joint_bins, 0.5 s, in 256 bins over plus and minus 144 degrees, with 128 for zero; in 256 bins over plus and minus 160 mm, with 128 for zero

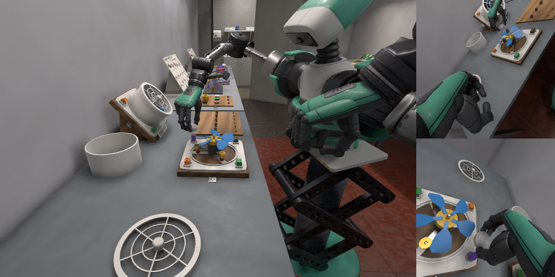R joints 134 42 -117 110 104 -42 11, 510 -36 956, 1 0 -100, 60 80 1, 30, tips 16 24 124, 24 69 126, 6 69 125, -10 42 59, -21 41 53. L joints 130 116 -79 132 117 -89 -12, 307 358 1047, -1 0 -100, -81 58 0, 4, tips 17 -33 106, 18 -60 108, 7 -43 74, -10 -40 66, -21 -39 60. Torso joints 179. Camera 523 656 1237, -9 -90 -43, -99 11 -1

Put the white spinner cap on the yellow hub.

129 124 133 132 132 127 127 41 127 127 129 128 128 128 128 128 128 128 129 127 128 128 127 128 128 128 128 128 128 128 10 128 128 128 128 128 128 128 128 128 128 128 128 128 128 128 128
